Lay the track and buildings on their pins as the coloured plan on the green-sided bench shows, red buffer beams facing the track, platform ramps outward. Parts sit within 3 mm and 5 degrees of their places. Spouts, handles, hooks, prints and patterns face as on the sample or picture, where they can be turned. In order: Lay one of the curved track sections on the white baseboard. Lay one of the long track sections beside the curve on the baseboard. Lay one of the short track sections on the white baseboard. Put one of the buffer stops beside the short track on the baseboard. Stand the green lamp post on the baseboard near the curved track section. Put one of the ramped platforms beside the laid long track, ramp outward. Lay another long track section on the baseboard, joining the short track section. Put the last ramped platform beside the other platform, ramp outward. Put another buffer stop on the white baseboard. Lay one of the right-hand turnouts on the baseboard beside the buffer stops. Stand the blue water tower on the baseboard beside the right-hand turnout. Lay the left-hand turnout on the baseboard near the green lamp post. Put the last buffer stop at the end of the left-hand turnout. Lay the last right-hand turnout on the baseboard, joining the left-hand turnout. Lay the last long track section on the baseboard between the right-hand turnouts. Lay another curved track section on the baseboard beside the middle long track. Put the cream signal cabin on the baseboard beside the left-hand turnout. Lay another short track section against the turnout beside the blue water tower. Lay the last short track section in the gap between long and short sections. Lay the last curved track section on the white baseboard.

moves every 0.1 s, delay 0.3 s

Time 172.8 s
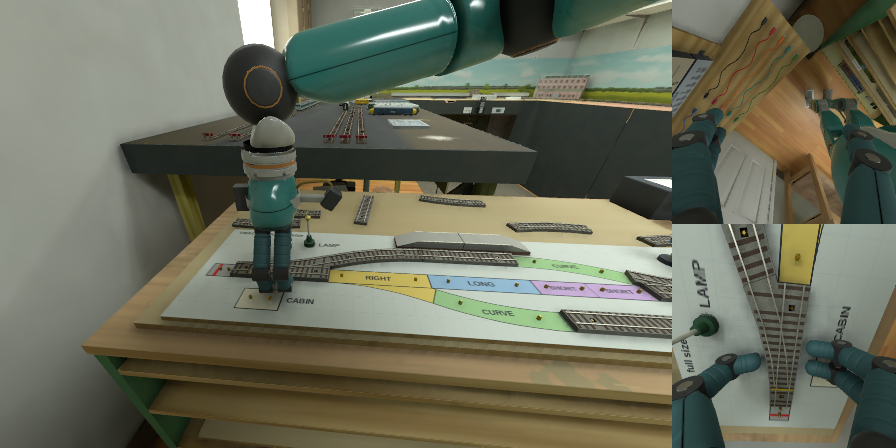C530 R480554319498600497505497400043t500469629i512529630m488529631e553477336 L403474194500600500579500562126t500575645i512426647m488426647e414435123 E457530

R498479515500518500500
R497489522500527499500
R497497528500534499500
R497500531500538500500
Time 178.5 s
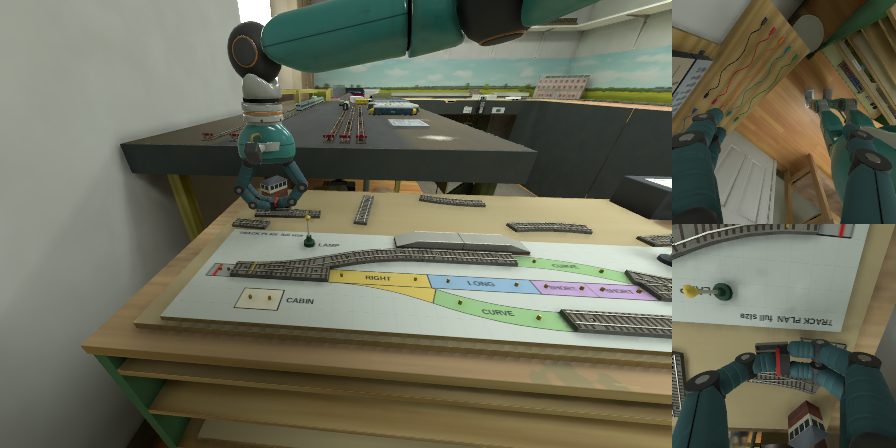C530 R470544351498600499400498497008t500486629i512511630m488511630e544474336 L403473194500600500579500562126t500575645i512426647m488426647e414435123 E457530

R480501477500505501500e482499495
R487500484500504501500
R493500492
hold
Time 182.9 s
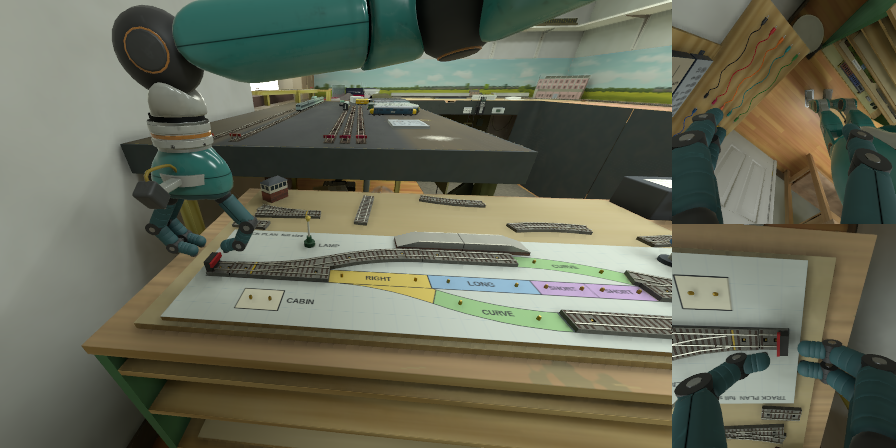C530 R455546323496600500400496499027t500478630i512521630m488521631e532478332 L403474194500600500579500562126t500575645i512426647m488426647e414435123 E457530

R517500543500460500500e509494503
R518500544501460500500e507494503
R518500544501459500500e504496502
R517501541500462499500
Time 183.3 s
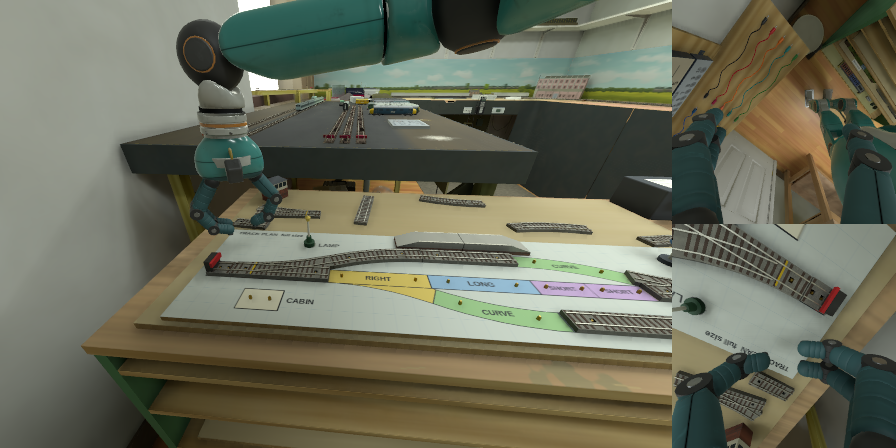C530 R462546340497600497415496448026t500478630i512521630m488521631e537476334 L403474194500600500579500562126t500575645i512426647m488426647e414435123 E457530

R515499537501466500500
R511500528501473500500
R508501519501482500500
R503500509500490500500
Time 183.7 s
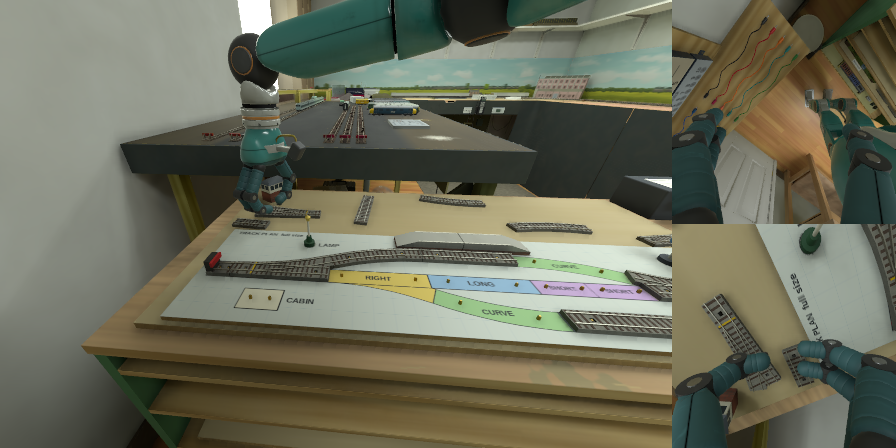C530 R469546359499600497457496410026t500478630i512521630m488521631e539474335 L403474194500600500579500562126t500575645i512426647m488426647e414435123 E457530

R501500504
R500500501
hold
hold
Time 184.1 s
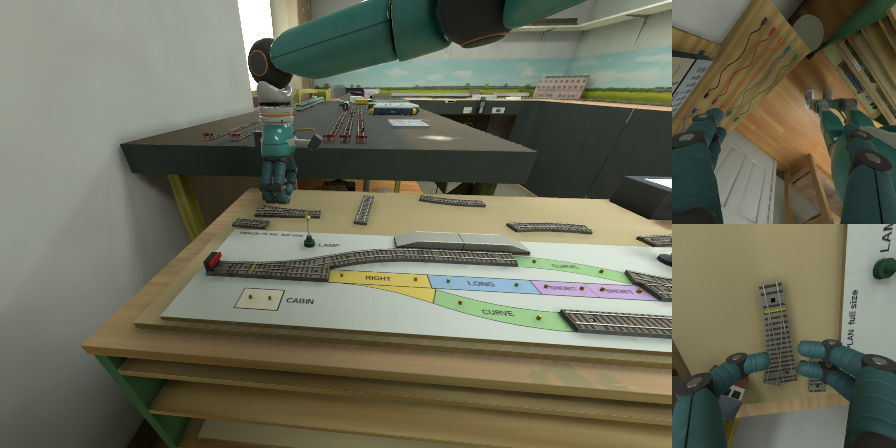C530 R473546367499600497485497401026t500478630i512521630m488521631e539475334 L403474194500600500579500562126t500575645i512426647m488426647e414435123 E457530

hold
R501501500t500496500i500504500m500504500
R501503501501500499500t500492500i500508500m500508500
R501506501
R500508501
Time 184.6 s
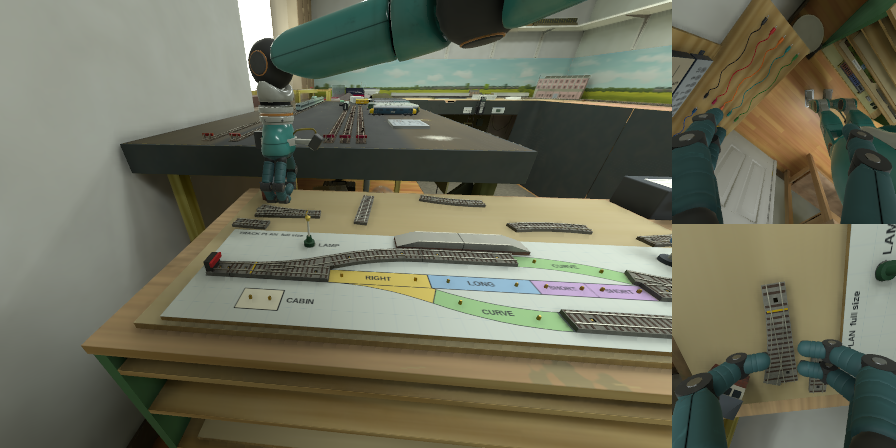C530 R473546368499600497485497401026t500478630i512521630m488521631e538475334 L403474194500600500579500562126t500575645i512426647m488426647e414435123 E457530

R500511500
R500513500
R500513500
R500511500
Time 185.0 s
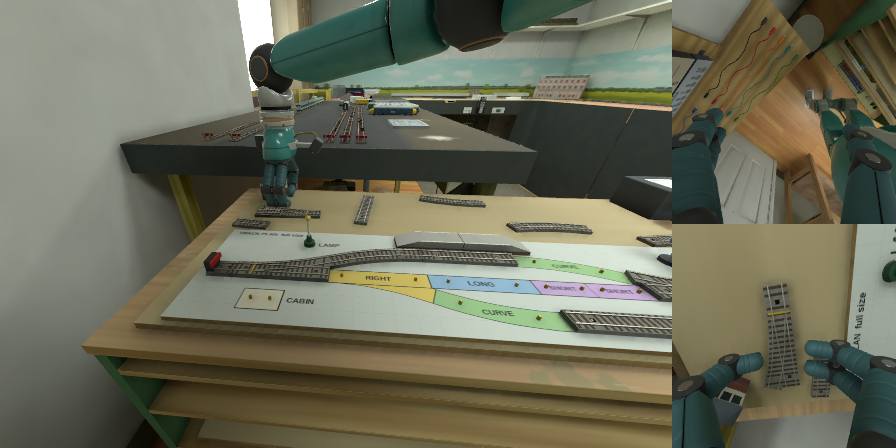C530 R473547368500600498485498401040t500471630i512528631m488528631e538476334 L403474194500600500579500562126t500575645i512426647m488426647e414435123 E457530

R500509500
R500507500
hold
hold
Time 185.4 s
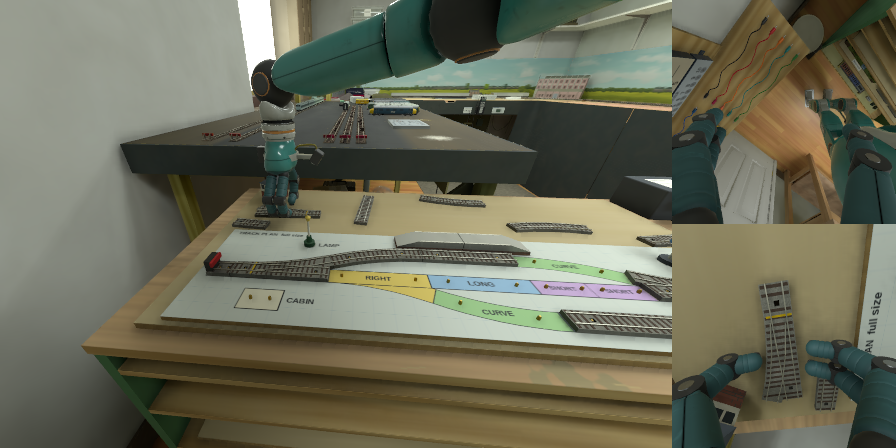C530 R473553368500600498485498401042t500470629i512529631m488529631e537479333 L403474194500600500579500562126t500575645i512426647m488426647e414435123 E457530

hold
hold
hold
R501500500
hold
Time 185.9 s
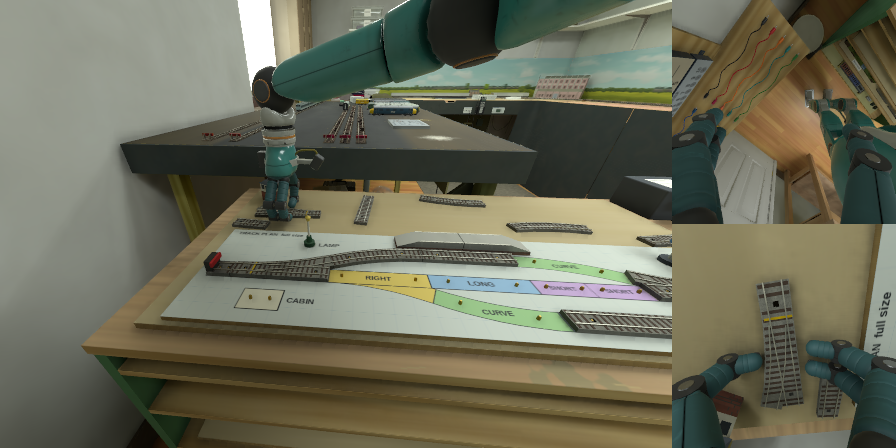C530 R473555368500600498485498401042t500470629i512529631m488529631e536480333 L403474194500600500579500562126t500575645i512426647m488426647e414435123 E457530

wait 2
Rt500507500i500495500m500495500
hold
Ri500495500m500495500
Ri500495500m500495500
Ri500495500m500495500
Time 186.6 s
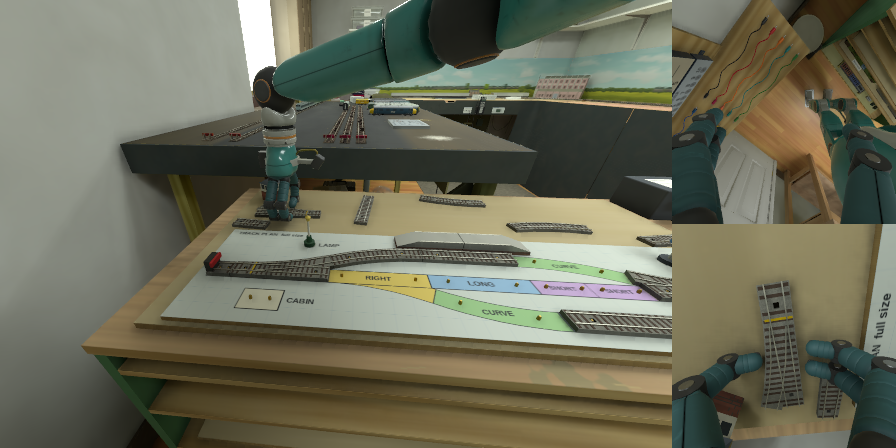C530 R473555368500600498485498401041t500471630i512529631m488528631e537480333 L403474194500600500579500562126t500575645i512426647m488426647e414435123 E457530

Rt500496500i500495500m500499500
Ri500495500m500500499
Ri500495500
Ri500495500
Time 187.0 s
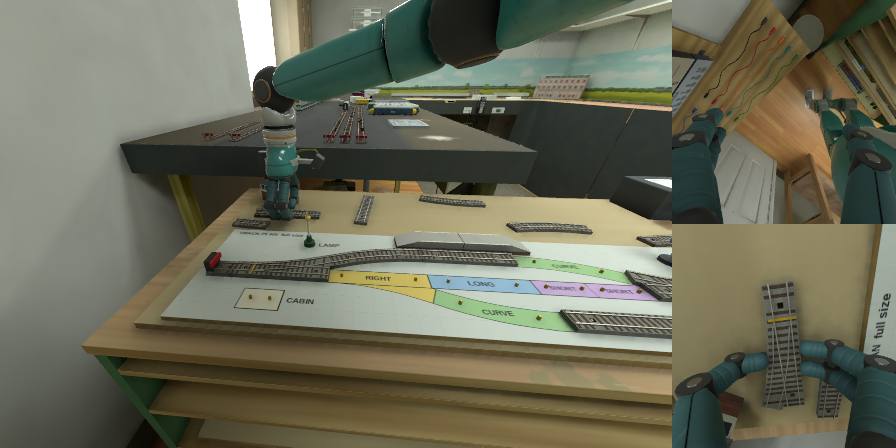C530 R473555368500600498485498401030t500476630i512522630m488523631e537480333 L403474194500600500579500562126t500575645i512426647m488426647e414435123 E457530

Rt500504499i500499499m500498499
Rt500507498i500499499m500497499
R500500500m500496499
R500497500t500505499i500497499
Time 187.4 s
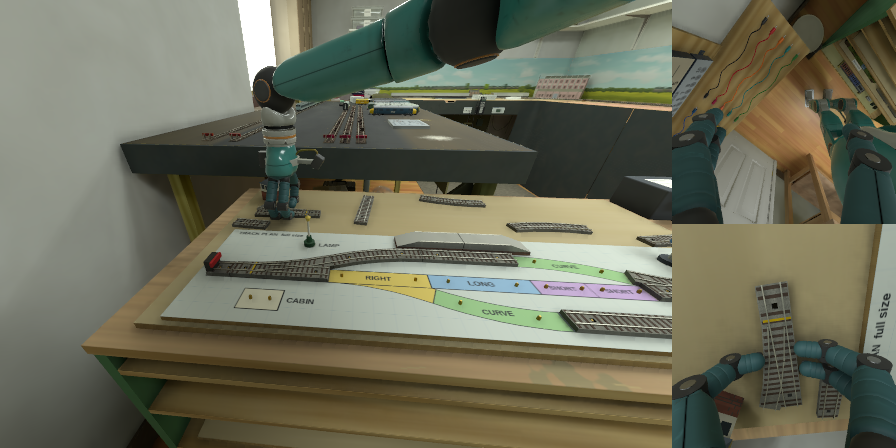C530 R473555368500600498485498401031t500472630i512517631m488523630e537480333 L403474194500600500579500562126t500575645i512426647m488426647e414435123 E457530

R500491500
R500480500500502500500t500505498i500495498m500496499
R501470498500504500500t500506498i500494498m500495499
R505464495500510500500e514478506
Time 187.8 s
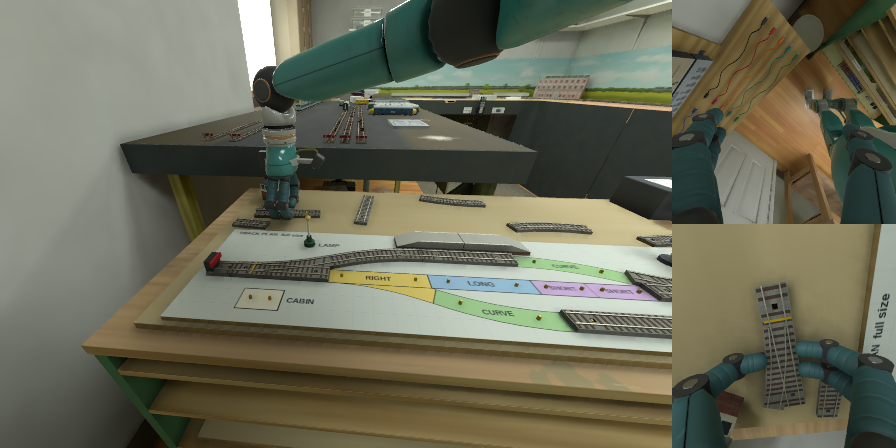C530 R473555368500600498485498401028t500475629i512519631m488522630e537479333 L403474194500600500579500562126t500575645i512426647m488426647e414435123 E457530

R508463492500518500500
R512470489500526500500t500508497i500493497m500494498
R515481485500532500500
R517490483500536500500t500510496i500492496m500493497
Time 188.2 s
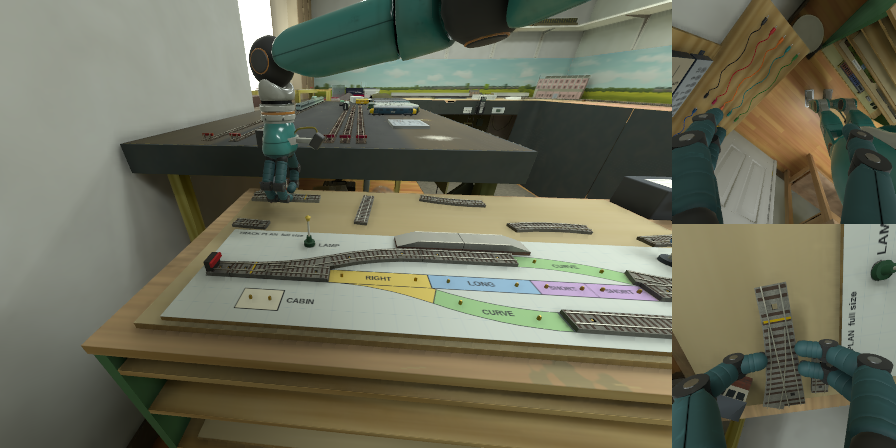C530 R474543367500600498478498403028t500475630i512518631m488521631e541473335 L403474194500600500579500562126t500575645i512426647m488426647e414435123 E457530

R518496482500538500500
R518499483499538501500e525493501
R518500483499538501500t500511495i500491496m500491497
R517500482500538500500
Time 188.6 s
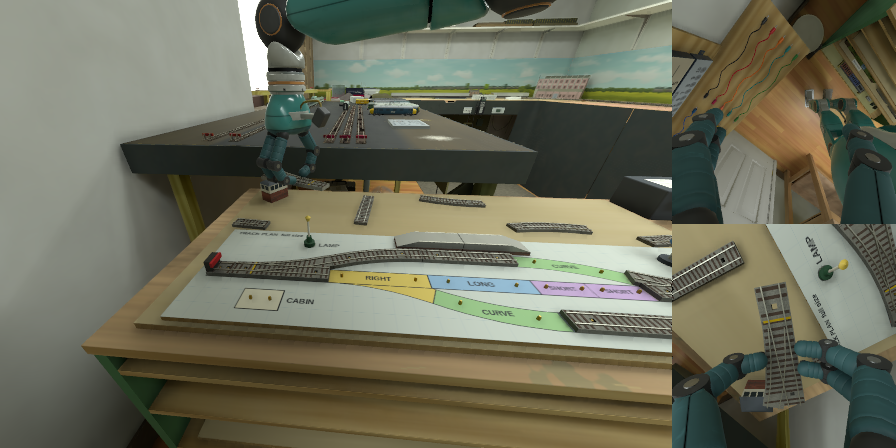C530 R481534361499600499438499422028t500475630i512518631m488521631e551467337 L403474194500600500579500562126t500575645i512426647m488426647e414435123 E457530

R517500482500538500500t500512494i500490495m500491496
R518500483500538500500
R518500483500539500500t500513493i500489495m500490495
R517500483500538500500e518492497
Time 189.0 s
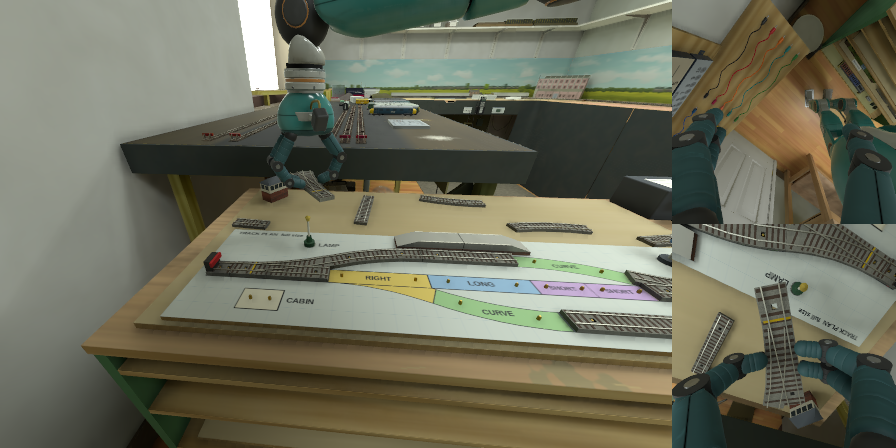C530 R488534353498600499406498467028t500475631i512518631m488521631e562465337 L403474194500600500579500562126t500575645i512426647m488426647e414435123 E457530

R517500482499538500500t500514493m500489495
R517499482499538500500t500515492i500488494
R518500483500539500500
R518499483500539500500
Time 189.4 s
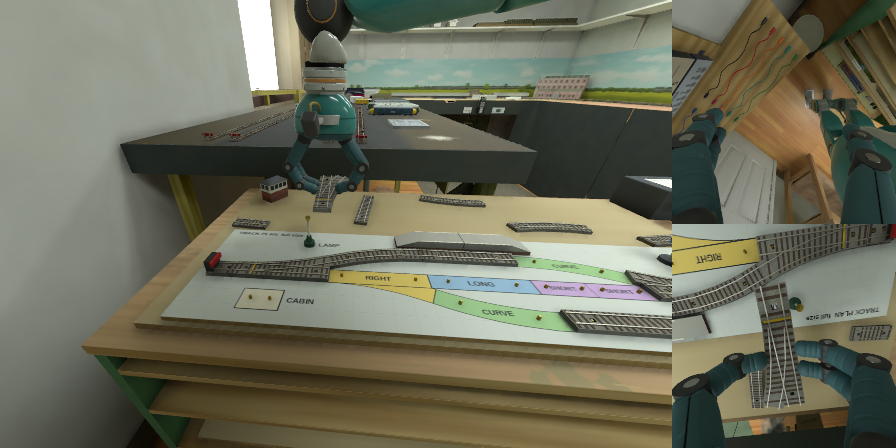C530 R496534346498600501403498523028t500475631i512518631m488521631e571463336 L403474194500600500579500562126t500575645i512426647m488426647e414435123 E457530

R518500482500538500500
R517500483500538500500
R517500483500538500500
R517501483500537500500e514492495
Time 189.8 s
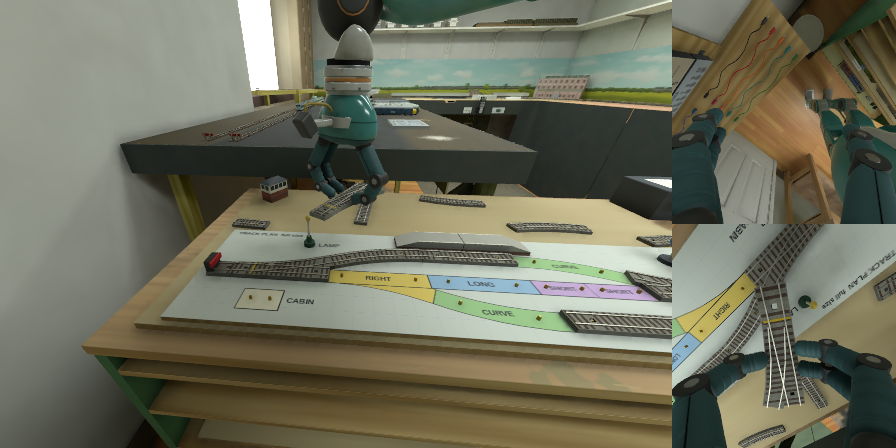C530 R504534338498600502431498572028t500475631i512518631m488521631e578460334 L403474194500600500579500562126t500575645i512426647m488426647e414435123 E457530

R517504483500536500500e512493495
R515511486500531500500
R511521489500524500500
R508526492499516500500
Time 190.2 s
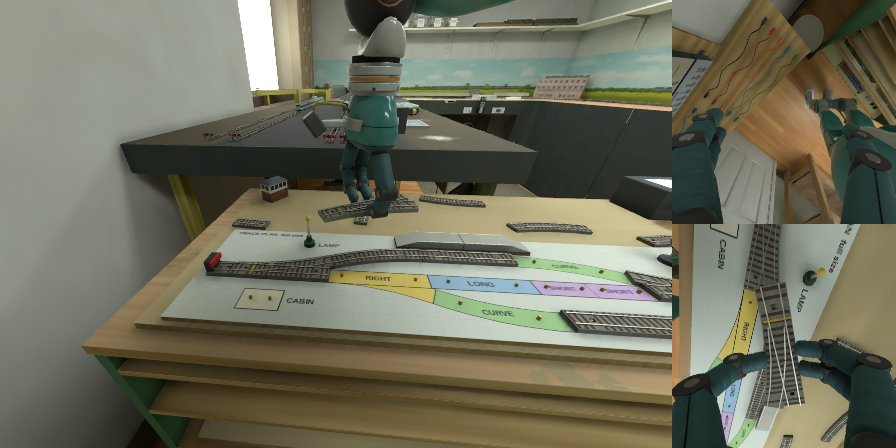C530 R511534331499600502479498598028t500475631i512518631m488521631e585458332 L403474194500600500579500562126t500575645i512426647m488426647e414435123 E457530

R504521496500508500500
R501512499500503500500
R500505500
hold
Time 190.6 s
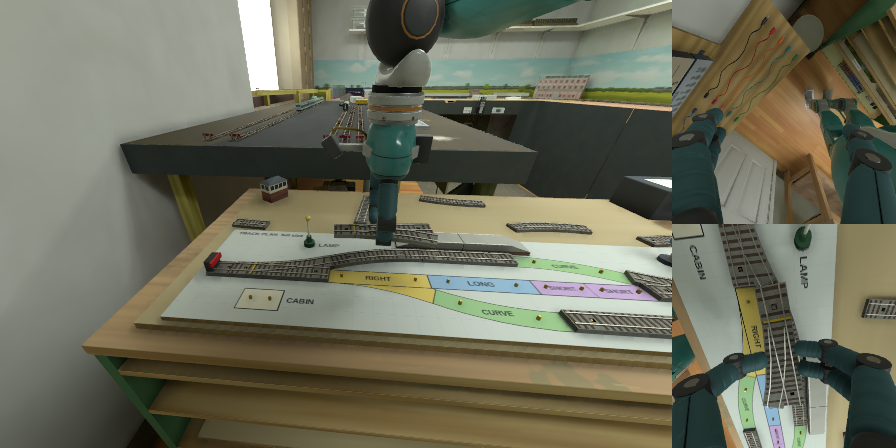C530 R516542326500600502516498599028t500475631i512518631m488521631e587460331 L403474194500600500579500562126t500575645i512426647m488426647e414435123 E457530

hold
R499501495
R497503489500501500500
R495505481499502501500
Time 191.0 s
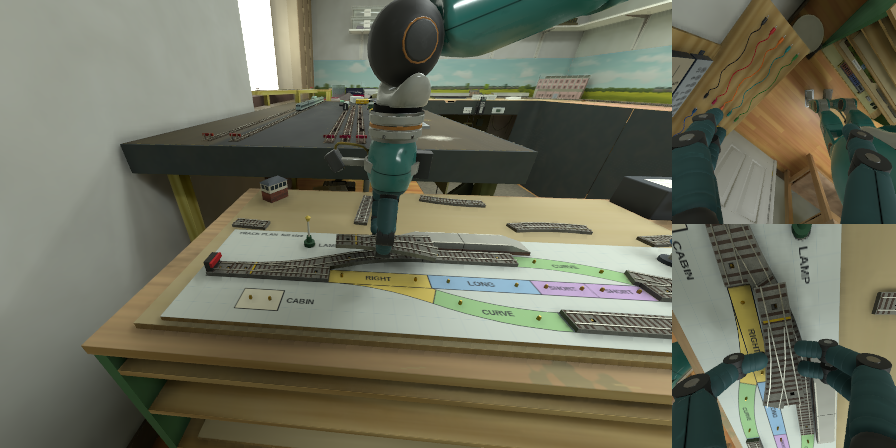C530 R517545326500600502519498598028t500475631i512518631m488521631e587461331 L403474194500600500579500562126t500575645i512426647m488426647e414435123 E457530

R495506477
R496508481499501501500
R497510489
R499510496
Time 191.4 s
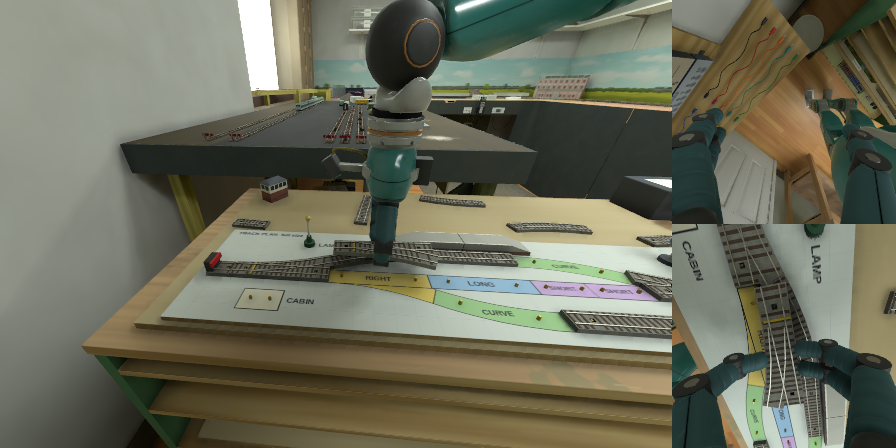C530 R516546323500600502520498598028t500475631i512518631m488521631e586463331 L403474194500600500579500562126t500575645i512426647m488426647e414435123 E457530

R500509499
R500507500
R499506500
R499506500
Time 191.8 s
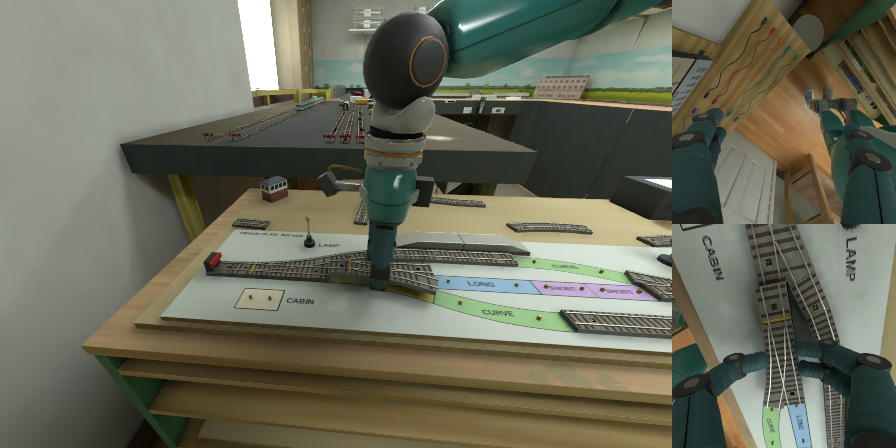C530 R515550316499600501521500598028t500475631i512518631m488521631e584467332 L403474194500600500579500562126t500575645i512426647m488426647e414435123 E457530

R500505500
hold
hold
Rt500508496i500494497m500494497
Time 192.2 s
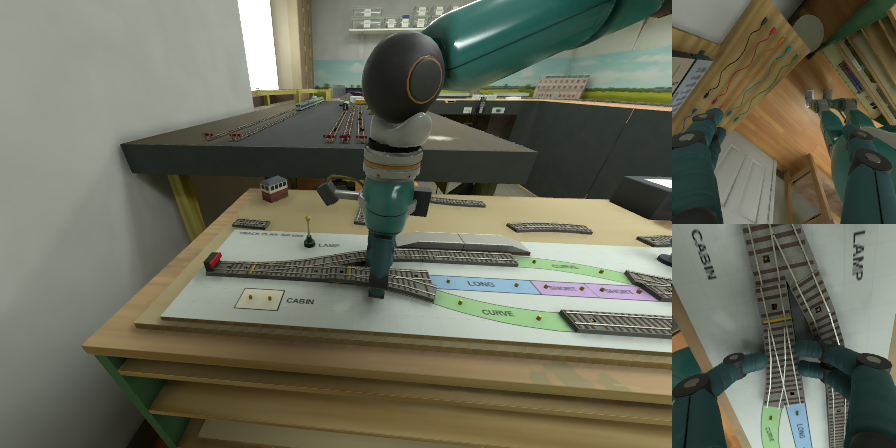C530 R514553316499600501521500598028t500475631i512518631m488521631e583469332 L403474194500600500579500562126t500575645i512426647m488426647e414435123 E457530

Rt500499500i500499500m500499500
Rt500498500i500502500m500502500
Rt500497500i500503500m500503500
Rt500496500i500505500m500505500
Rt500493500i500511500m500508500
Rt500496500i500509500m500506500
Rt500498500
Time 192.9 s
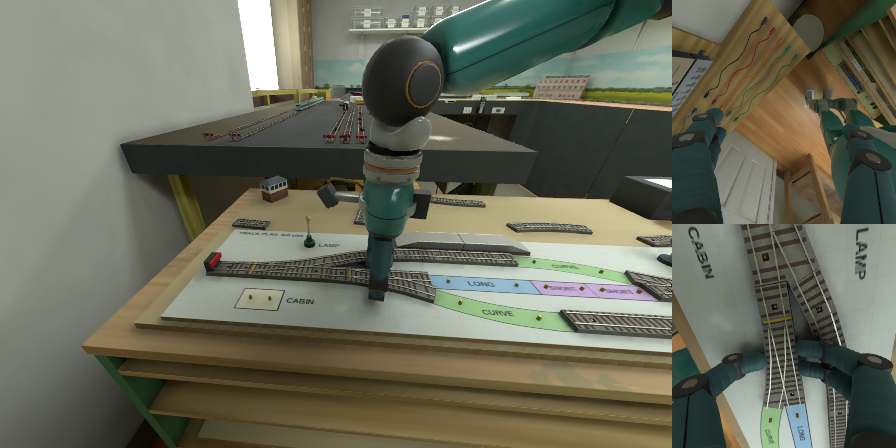C530 R514553316499600501521500598030t500474630i512519631m488522631e583469332 L403474194500600500579500562126t500575645i512426647m488426647e414435123 E457530

R500497501i500504500
R500491501t500501500
R500485506500496500500
R500482514500489499500
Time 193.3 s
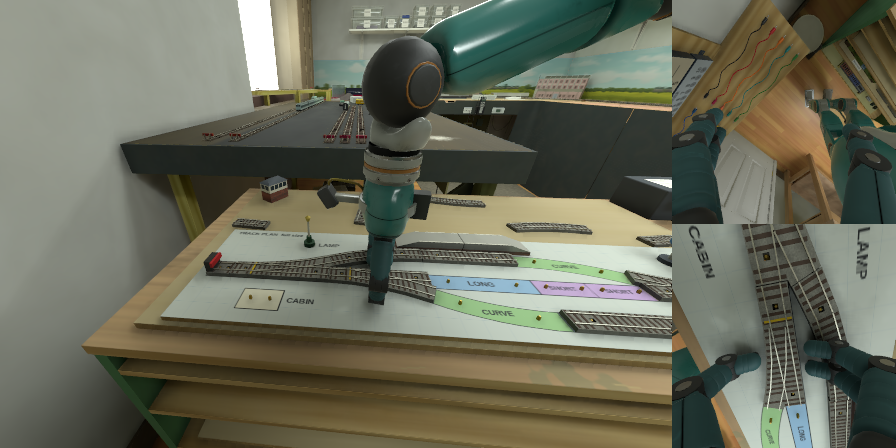C530 R514553316499600501521500598043t500468630i512527631m488529631e583469332 L403474194500600500579500562126t500575645i512426647m488426647e414435123 E457530

R501486526500481499500i500500499
R501493536500473500500i500499500
R501498545500467500500e502491499
R502500549500463499500e498493501
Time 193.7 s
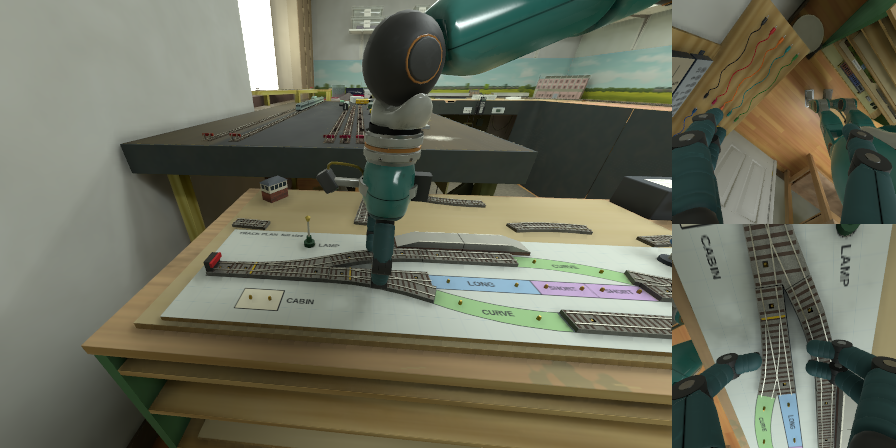C530 R514548319499600501514499599043t500469630i512530631m488529631e584465332 L403474194500600500579500562126t500575645i512426647m488426647e414435123 E457530

R502501550501461499500
R502501550501460500500
R502499551501460500500
R502500551501460500500
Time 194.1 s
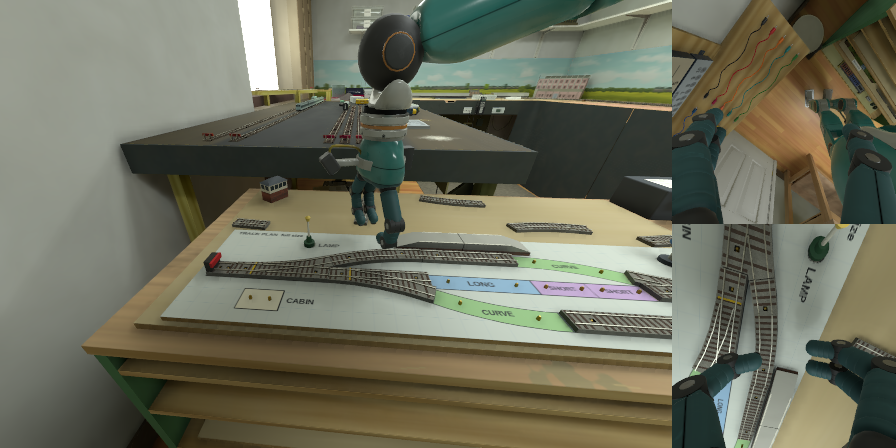C530 R515546337499600500468499595043t500469630i512529631m488529631e585461332 L403474194500600500579500562126t500575645i512426647m488426647e414435123 E457530

R501500547500463500500
R501500542500467500500
R502500532501474500500
R502500521501483500500
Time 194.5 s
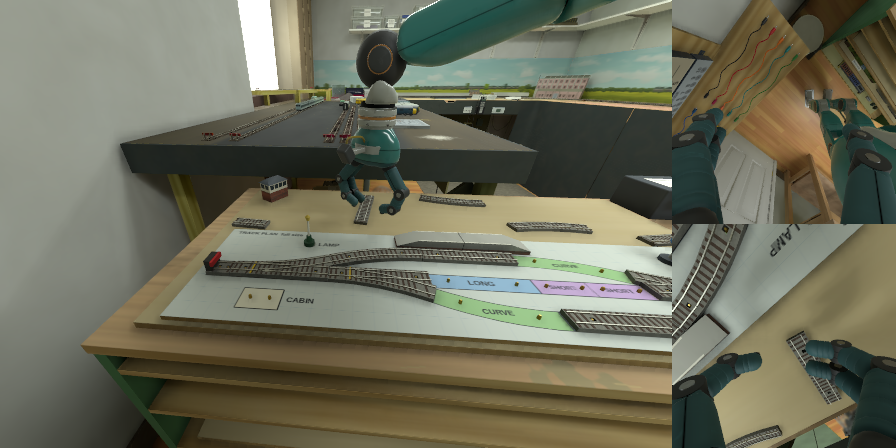C530 R515546359499600501421498562043t500469630i512529631m488529631e582463333 L403473194500600500579500562126t500575645i512426647m488426647e414434123 E457530

R501500511501491500500
R500500504501496500500
R500500501
hold
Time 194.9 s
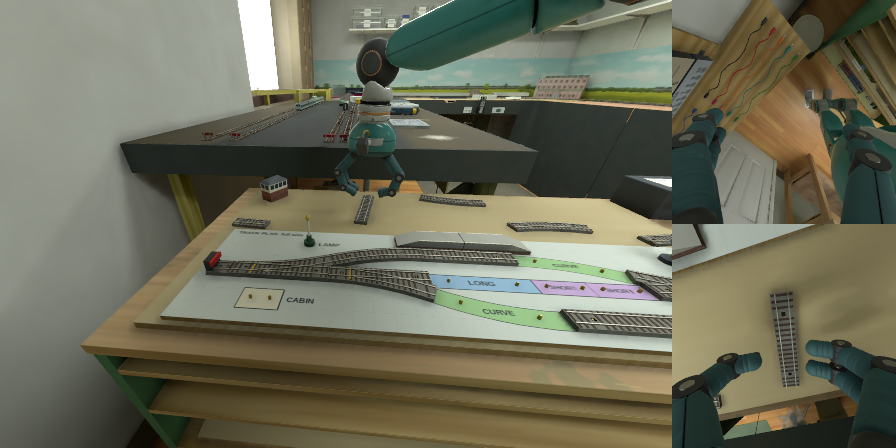C530 R516546373498600500404498528043t500469630i512529631m488529631e578466334 L403473194500600500579500562126t500575645i512426647m488426647e414434123 E457530

hold
R499504500t500502499i500499499m500498499
R498509500t500506497i500495498m500495498
R497513500499500500500t500503499i500498499m500498499
R497515501t500506498i500495499m500495499
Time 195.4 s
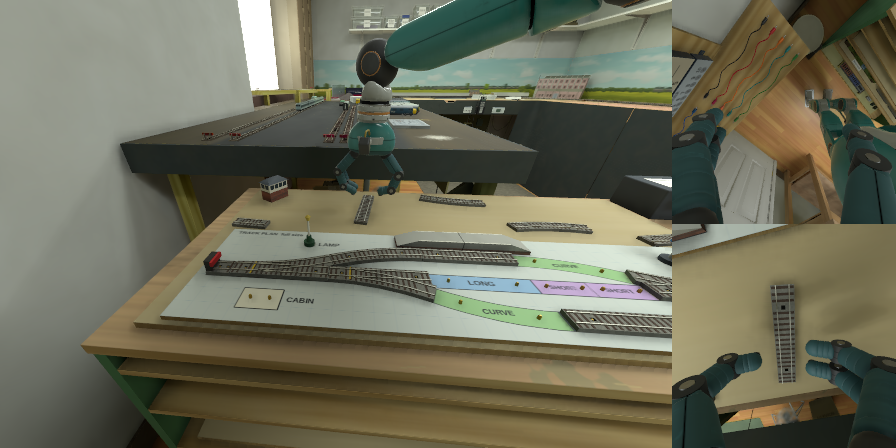C530 R516546374498600501403498524043t500469630i512529631m488529631e577466334 L403473194500600500579500562126t500575645i512426647m488426647e414434123 E457530

R498515500t500500501i500499501m500499501
R500513500t500501500i500498500m500498500
R501509500t500499501i500501501m500501501
R500507500t500499501
